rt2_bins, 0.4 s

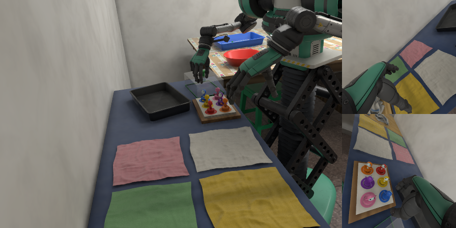R 304 -267 130, 0 -1 -100, 87 50 -1, 51, tips 15 13 125, 24 80 126, 7 80 126, -10 40 66, -22 39 59. L 480 296 276, 0 -2 -100, -87 49 -1, 96, tips 15 12 123, 21 -106 124, 4 -106 125, -13 -107 122, -28 -104 102. Base. Camera 968 875 608, -34 -83 -44, -89 43 -11

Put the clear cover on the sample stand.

0 109 93 133 127 129 178 119 128 128 128 128 128 128 128 128 128 128 128 128 128 128 128 128 128 128 128 128 128 0 128 128 128 128 128 128 128 128 128 128 128 128 128 128 128 128 128 128
